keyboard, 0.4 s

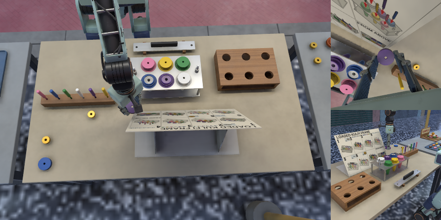R -120 888 316, 0 100 0, -69 0 -73, 49. Base. Camera 1022, 1 95 32, 100 -1 0

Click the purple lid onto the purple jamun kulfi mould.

> d50 r13 w35 q1 x9
